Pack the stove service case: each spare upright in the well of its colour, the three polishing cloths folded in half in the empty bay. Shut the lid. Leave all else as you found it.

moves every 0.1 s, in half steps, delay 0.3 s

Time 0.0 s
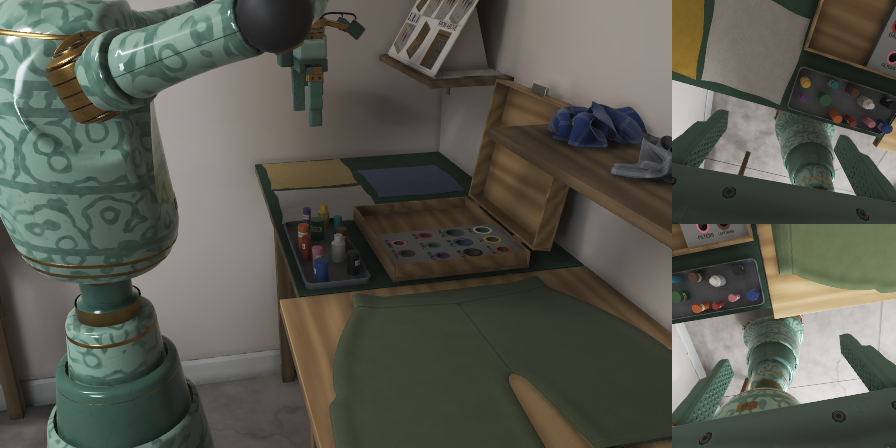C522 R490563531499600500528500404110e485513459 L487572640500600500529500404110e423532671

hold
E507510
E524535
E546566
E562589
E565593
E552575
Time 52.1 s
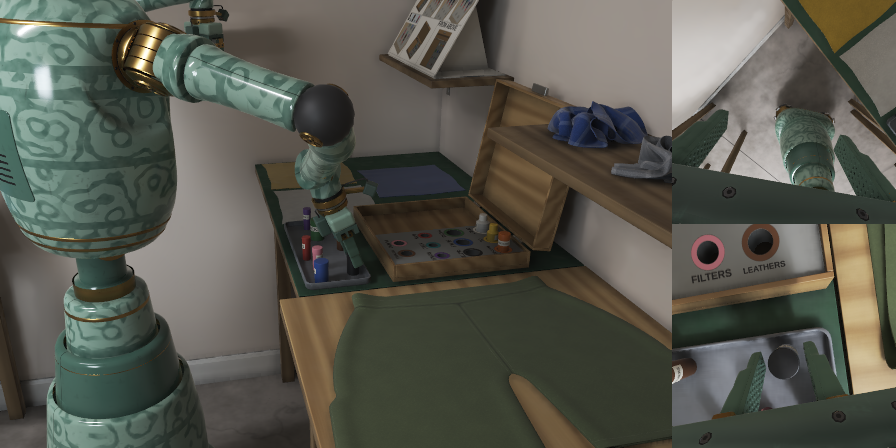C522 R511647563533594508528498404040e498554499 L414572702500600500573500431110e343532696

hold
R500500500500500500497
hold
R498498500500500500497
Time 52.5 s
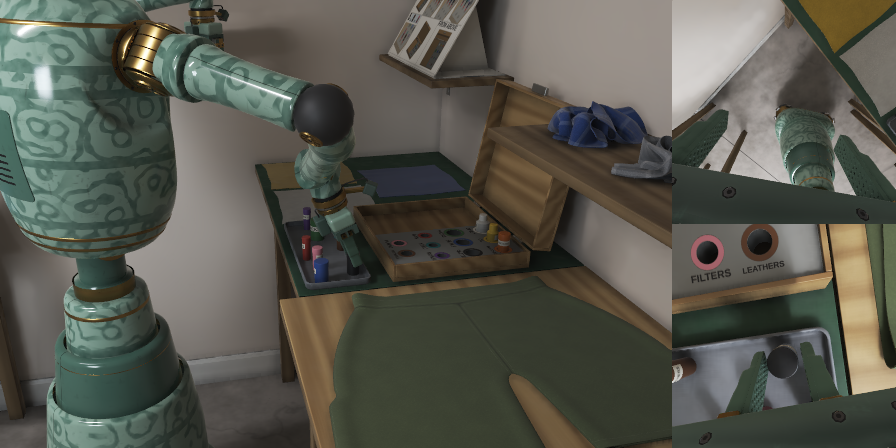C522 R511647563533594508528498404034e498554499 L414572701500600500573500431110e343532696

hold
R500500500500500500497
hold
hold
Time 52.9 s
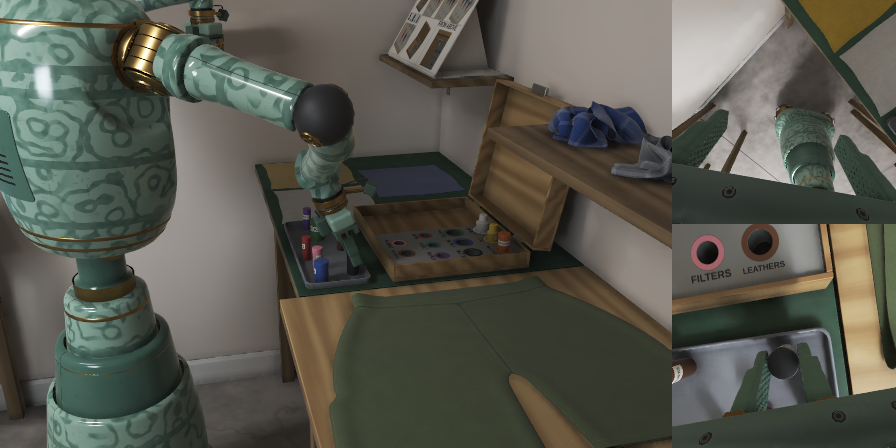C522 R510647563533594508528498404028e498554499 L414572701500600500573500431110e343532696

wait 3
R500482498
R500460498
R504444501
R512440502
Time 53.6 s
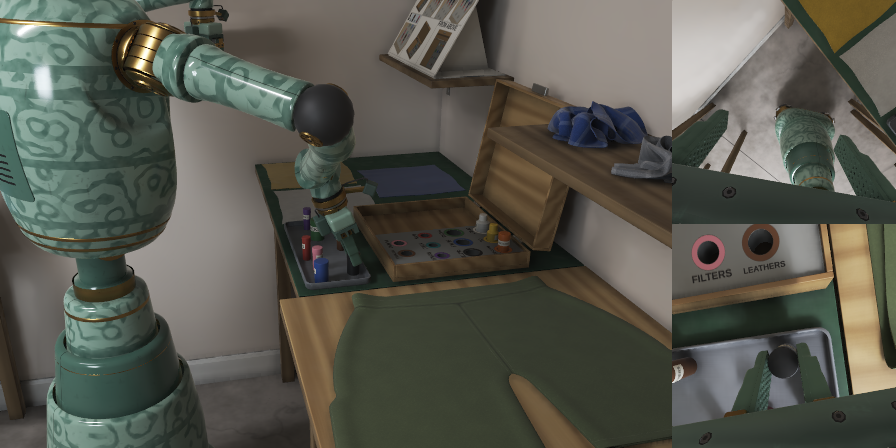C522 R511647563533594508528498404027e498554499 L414572702500600500573500431110e343532696

R533446507
R553462509
R575478511500502500500
R586492511500504500500
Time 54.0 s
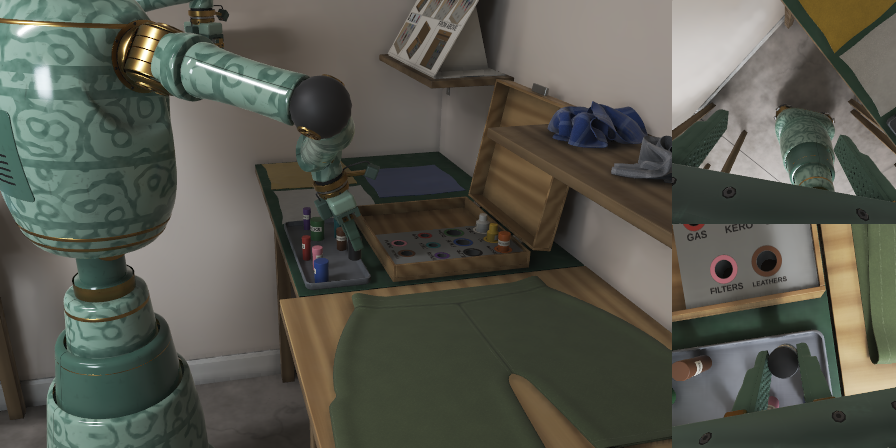C522 R512636563533594508528498404027e497549495 L414572701500600500573500431110e343532696

R591500512500506500500e515500527
R591502512e516500532
R592500510500504498500
R590500510500504500500
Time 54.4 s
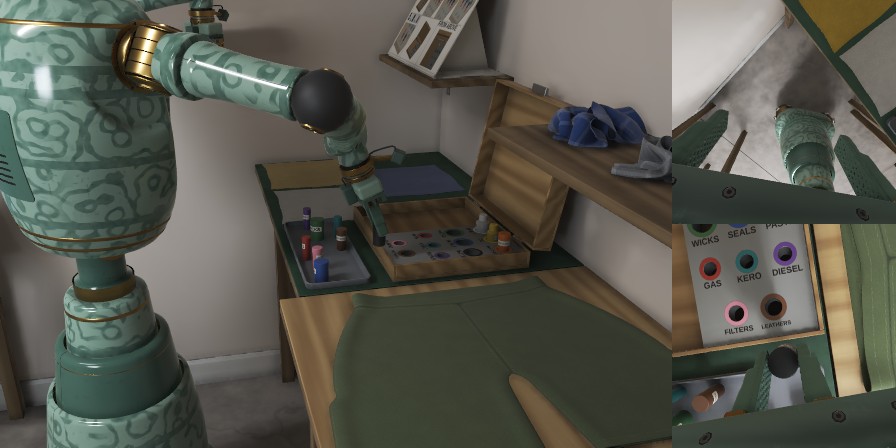C522 R526631565533594507527498404027e498548496 L414572701500600500573500431110e343532696

R586500511500504500500
R584500510500504498500
R578500509500504498500
R572500508
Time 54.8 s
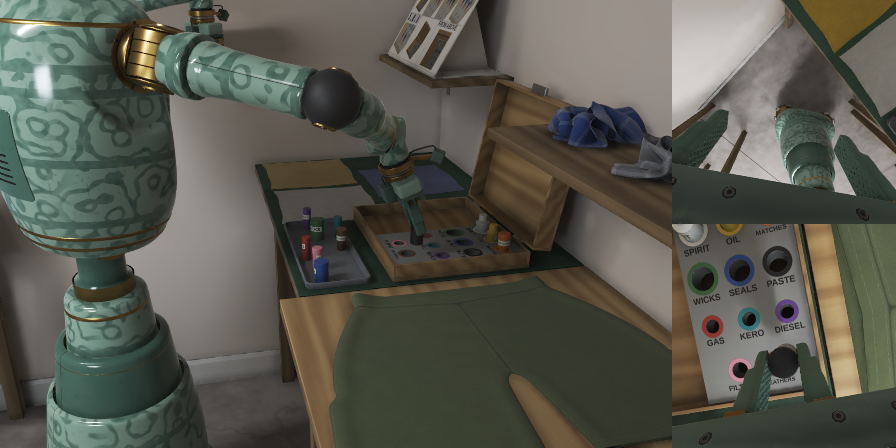C522 R546632568533594506524498403027e501549504 L414572701500600500573500431110e343532696

R560502508500502498500
R550506506
R540512506500502500500
R532516504
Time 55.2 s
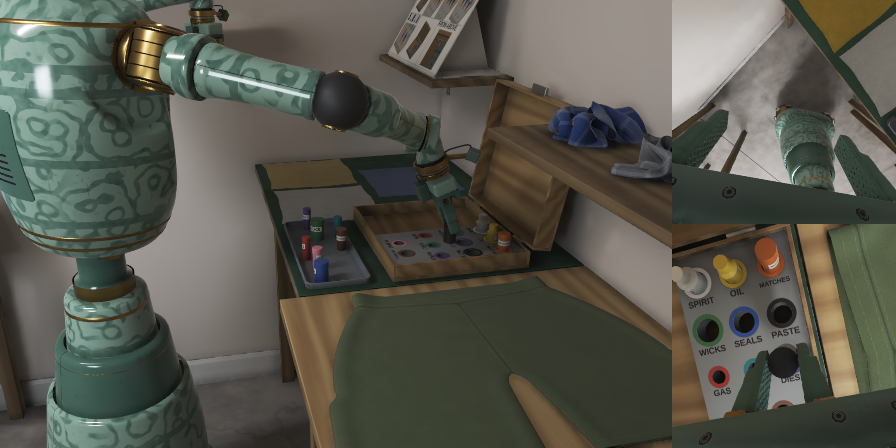C522 R564633570533594505521498402027e504552516 L414572702500600500573500431110e343532696

R522518504
R514516503
R506508501
R502502500
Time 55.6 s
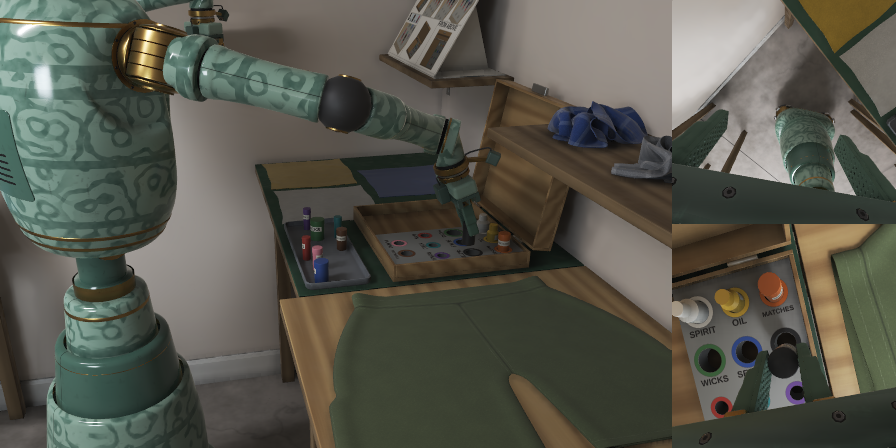C522 R572635571532595505520499402027e505555522 L414572702500600500573500431110e343532696

hold
hold
hold
R500504500
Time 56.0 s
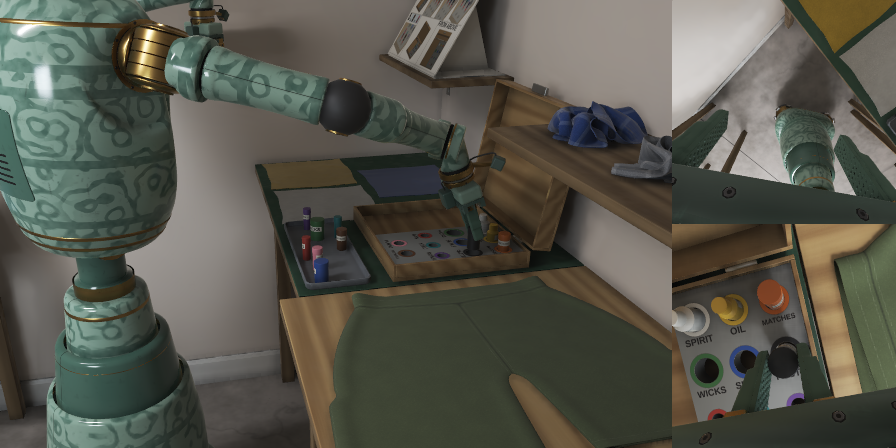C522 R574637572533594505520498402027e505557525 L414572702500600500573500431110e343532696

R500508500
R500508500
R500508500
R498508500
R498508500
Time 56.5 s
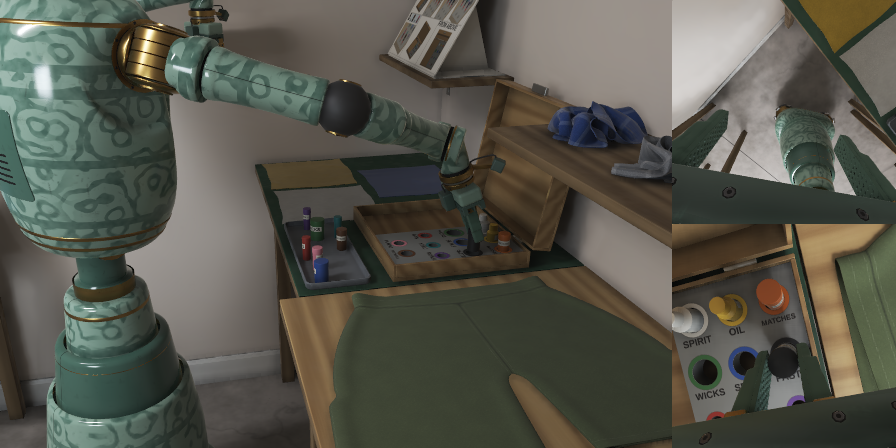C522 R574639572533594505520498402027e505557526 L414572702500600500573500431110e343532696

R500506500
R500508500
R500510500
R500510500
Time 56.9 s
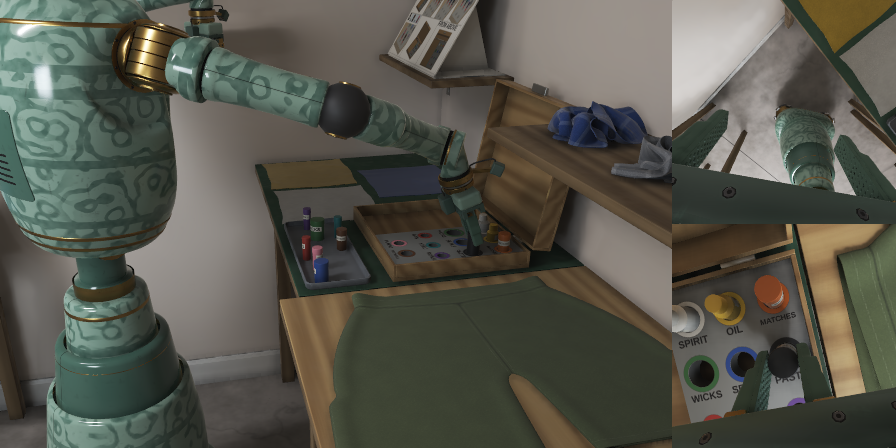C522 R574641572533594505520498402027e505558526 L414572702500600500573500431110e343532696

R500510500
R498510500
R498508500
R500508498
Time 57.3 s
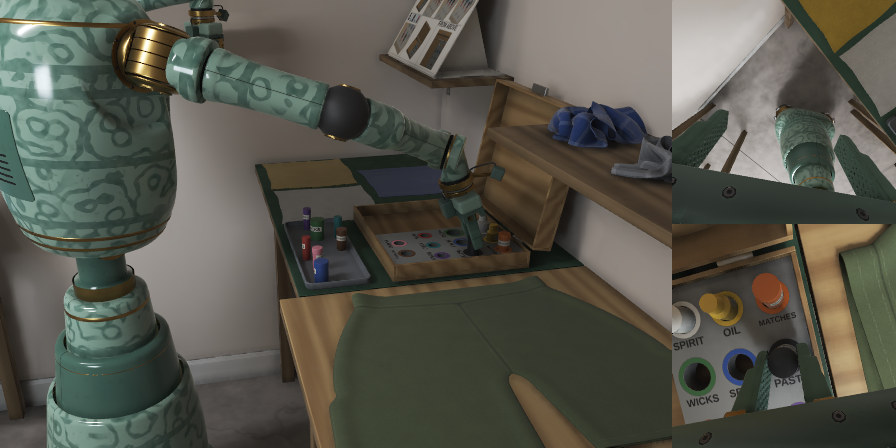C522 R574643572533594505520498402027e505559528 L414572702500600500573500431110e343532696

R500508498
R500508500
R500506500
R500500500
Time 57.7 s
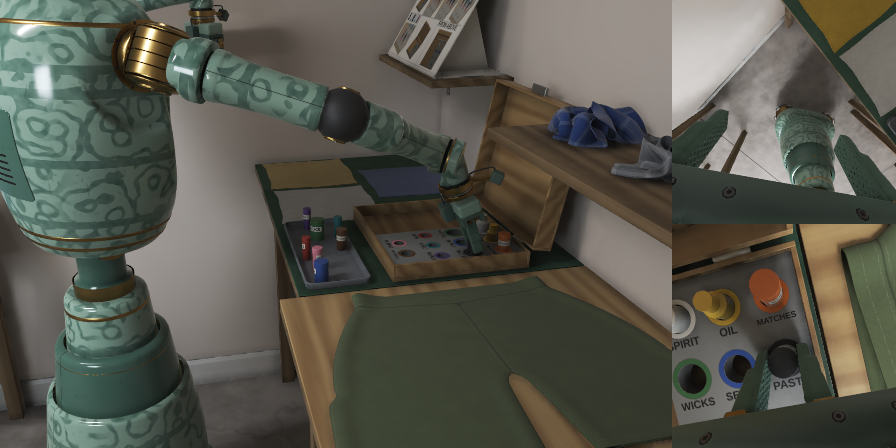C522 R574645572533594505520498402027e504561529 L414572702500600500573500431110e343532696

hold
hold
hold
hold
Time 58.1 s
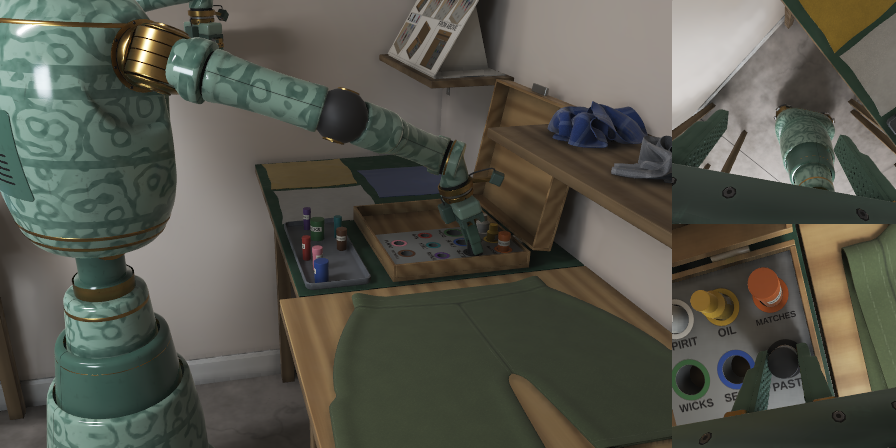C522 R574645572533594505520498402027e504561529 L414572702500600500573500431110e343532696

hold
R500500500500500500510
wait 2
R498498500
R498498500
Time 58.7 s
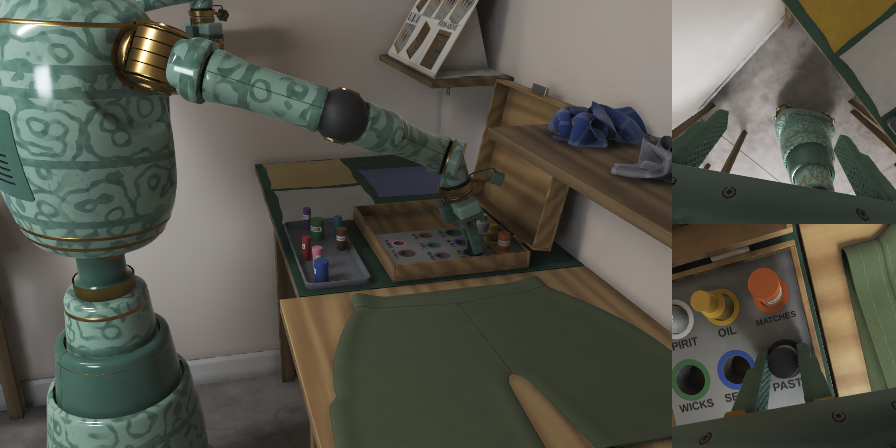C522 R574645572533594505520498402037e504561529 L414572701500600500573500431110e343532696

hold
hold
R496484499
R491466496
R481452492
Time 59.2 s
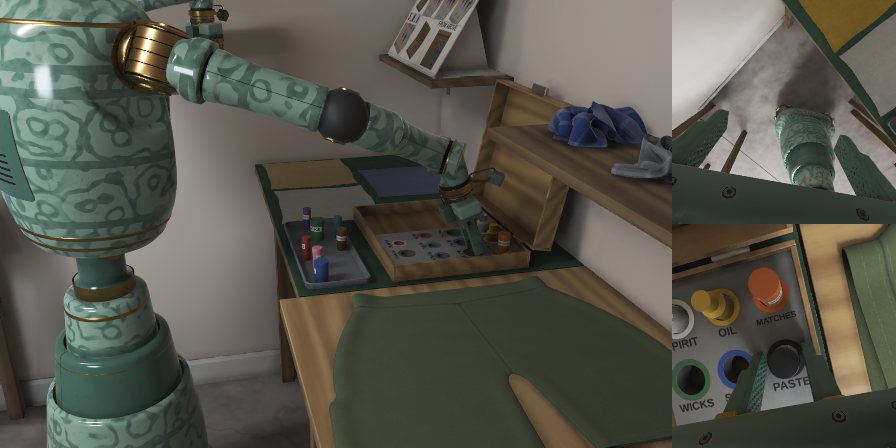C522 R574645572533594505520498402037e504561529 L414572701500600500573500431110e343532696

R469452490
R450462486
R432476483500498500503
R418490482
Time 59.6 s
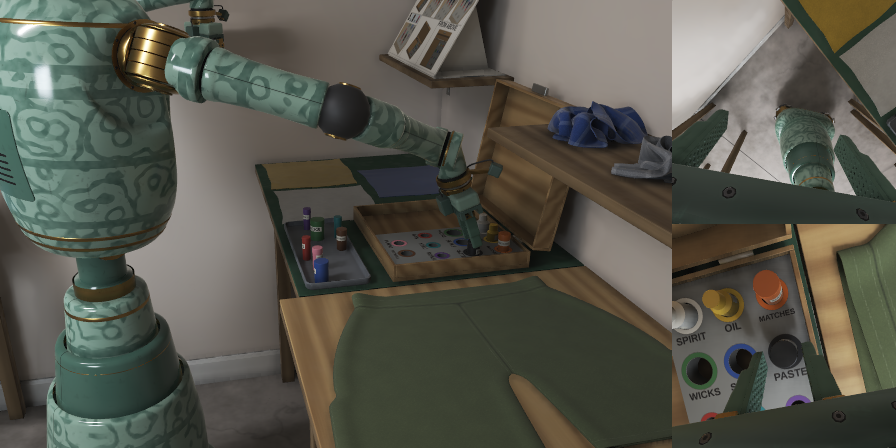C522 R572639571533594505520498402037e505557524 L414572702500600500573500431110e343532696

R410500480500496500500
R406504479
R407504477500496500500
R405504477
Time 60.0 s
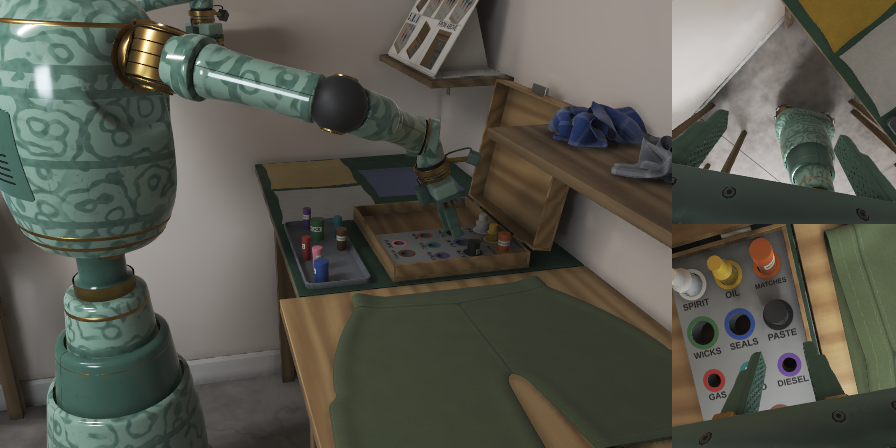C522 R559634568533594505521498402040e503552510 L414572701500600500573500431110e343532696

R404502479500498502504
R406504479500496502500
R406504479
R407504477500496500500
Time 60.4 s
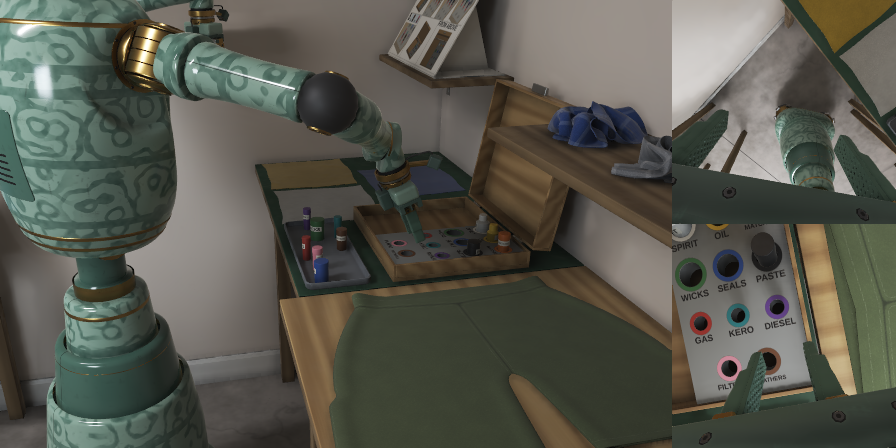C522 R537634563534594507524498403042e498549497 L414572701500600500573500431110e343532696

R409504478
R410504480500498500500
R412504481500498502503
R424506481500496502500
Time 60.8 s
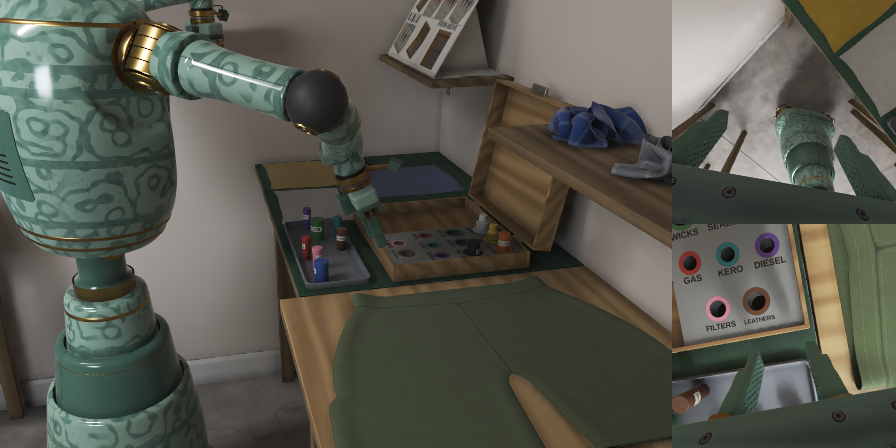C522 R520635559534594507526498403044e495547492 L414572702500600500573500431110e343532696

R434512485
R451526488
R467536491
R483540495
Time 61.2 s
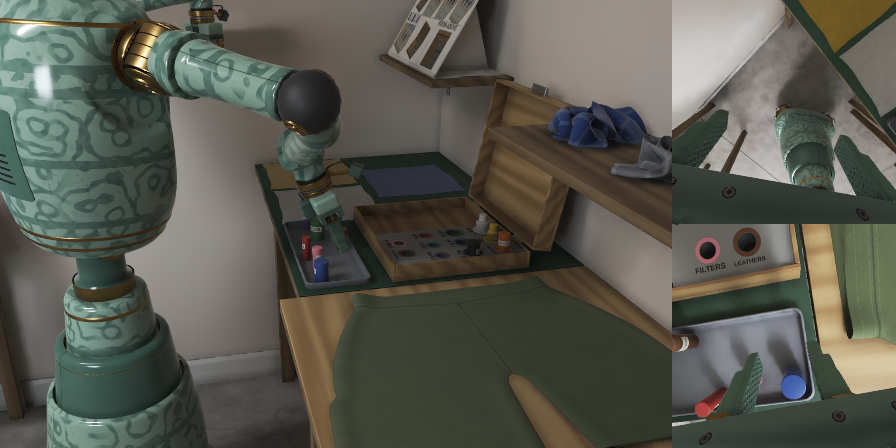C522 R500636555534594508528498404047e493547488 L414572701500600500573500431110e343532696

R493536496
R498530500e509510516
R500522500
R500512500
